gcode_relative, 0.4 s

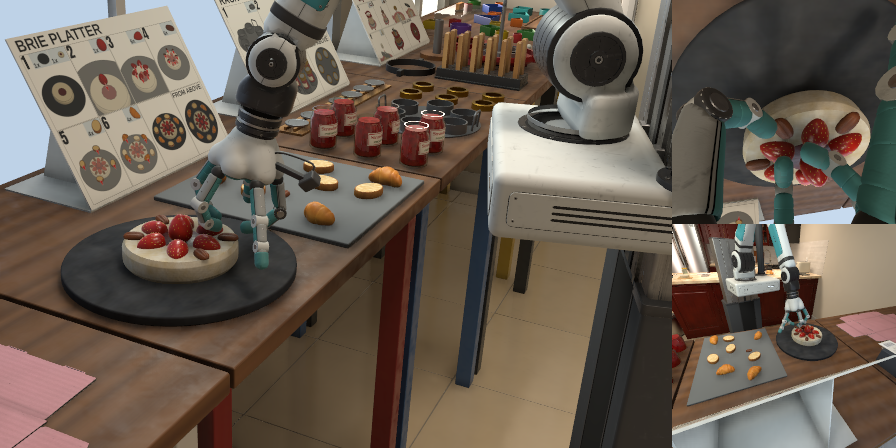R 518 74 925, 25 6 -97, 92 31 26, 31, tips 0 -23 132, 112 -37 129, 14 19 133, -14 19 133, -109 -35 133. Camera 211 1123 1413, 13 -91 -40, -99 -16 4

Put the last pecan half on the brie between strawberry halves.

G91 G1 X-1.5 Y-20.4 Z25.9 A2.6 B2.4 C-12.9 S34.6
M100 (thumb) 0.0 -2.7 0.0
M100 (middle) 1.1 2.5 0.1
M100 (ring) -1.2 2.5 0.0
